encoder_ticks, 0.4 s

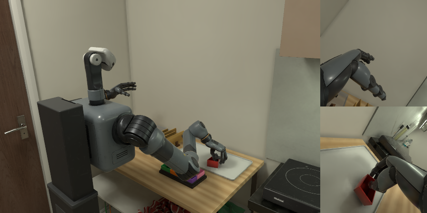R joints 35 22 -37 79 -2 -103 99, 632 -237 44, 1 -6 -100, 39 -92 6, 12, tips 17 32 123, 25 62 124, 6 60 125, -13 40 67. L joints -1 22 35 132 81 -54 42, 521 341 388, 49 -87 -8, -84 -44 -32, 96, tips 17 13 122, 29 -106 123, 6 -107 125, -18 -107 121. Torso joints 659. Base. Camera -517 -899 795, 69 66 -31, 68 -73 -3
2443,2300,1625,2946,2030,872,3176,12,17,32,123,25,62,124,6,60,125,-13,40,67,2035,2299,2451,3548,2965,1434,2529,96,17,13,122,29,-106,123,6,-107,125,-18,-107,121,659,0,0,2048

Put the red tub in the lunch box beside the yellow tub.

2440,2299,1624,2944,2028,876,3178,0,17,39,123,25,54,125,6,52,125,-13,40,67,2035,2299,2451,3548,2966,1434,2529,96,17,13,122,29,-106,124,6,-107,125,-18,-107,121,659,0,0,2048
